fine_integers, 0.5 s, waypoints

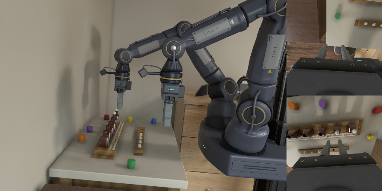R 546 -85 126, 0 0 -100, -1 -100 0, 26. L 362 279 172, 0 0 -100, -1 -100 0, 46. Base. Camera 434 1077 383, 1 -99 -17, -100 -2 8
54621,-8516,12590,-31411,79,-19,2570,36193,27894,17222,31393,-143,-63,4610,0,0,0

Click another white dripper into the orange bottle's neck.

44826,-2914,9441,-31400,56,-10,2570,36130,27923,17239,31397,-145,-52,4610,7,-6,-2
